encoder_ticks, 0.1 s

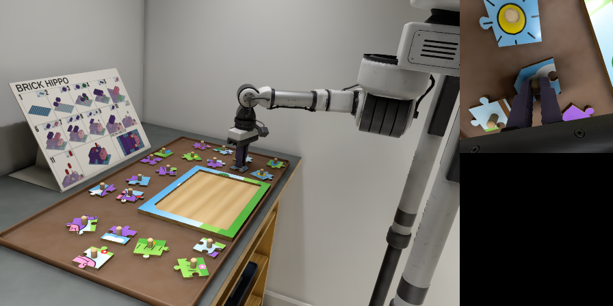R joints 89 82 -96 114 -100 89 -140, 619 -236 29, -1 -1 -100, 25 97 -1, 11. Torso joints 606. Base. Camera 273 839 482, 32 -88 -35, -92 -37 10
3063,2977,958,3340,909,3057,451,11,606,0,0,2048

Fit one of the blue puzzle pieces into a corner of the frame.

3063,2988,972,3345,925,3066,453,0,606,0,0,2048
